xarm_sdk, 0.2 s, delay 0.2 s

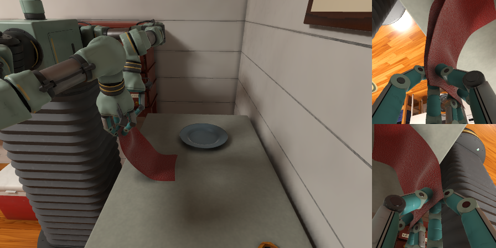R 368 -269 184, -10 28 -96, -99 0 10, 0, tips 0 -10 148, 5 4 148, -5 5 148. L 366 -180 182, -10 -31 -94, 100 -3 -10, 0, tips 0 10 148, 4 -5 148, -5 -3 148. Camera 584 -812 500, -3 88 -47, 100 4 1
right.set_servo_cartesian([368.1, -269.2, 184.0, 173.8, 15.9, -92.0])
right.set_gripper_position(0)
right.move_thumb(0.0, -10.5, 148.1)
right.move_index(4.6, 4.4, 148.0)
right.move_middle(-5.0, 4.6, 148.5)
left.set_servo_cartesian([366.5, -180.0, 182.2, -174.2, 18.3, 90.3])
left.set_gripper_position(0)
left.move_thumb(0.0, 10.5, 147.8)
left.move_index(4.4, -4.8, 147.6)
left.move_middle(-4.9, -3.4, 148.2)

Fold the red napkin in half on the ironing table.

right.set_servo_cartesian([327.6, -269.3, 200.5, 173.4, 16.1, -91.2])
right.set_gripper_position(263)
right.move_thumb(0.0, 21.4, 126.6)
right.move_index(-29.2, -16.8, 114.2)
right.move_middle(30.2, -17.1, 114.1)
left.set_servo_cartesian([324.4, -180.2, 199.0, -174.2, 18.2, 90.8])
left.set_gripper_position(253)
left.move_thumb(0.0, -20.4, 126.2)
left.move_index(-28.6, 16.9, 114.3)
left.move_middle(29.9, 17.1, 113.7)
